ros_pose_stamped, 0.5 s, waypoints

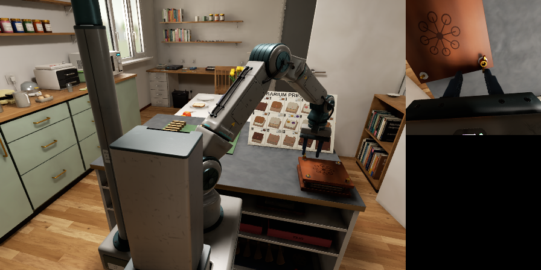R 487 -382 84, 0 0 -100, 17 99 0, 43. Base. Camera -454 -163 560, 88 24 -42, 26 -96 -1
pose: {position: {x: 0.4873, y: -0.3817, z: 0.0839}, orientation: {x: 0.086, y: 0.996, z: 0.001, w: 0.002}}
gripper: {position: 0.0428}
base: {forward: 0.0000, left: 0.0000, turn_left: 0.000}

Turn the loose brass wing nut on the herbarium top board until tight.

pose: {position: {x: 0.4546, y: -0.3973, z: 0.0832}, orientation: {x: 0.086, y: 0.996, z: 0.001, w: 0.003}}
gripper: {position: 0.0426}
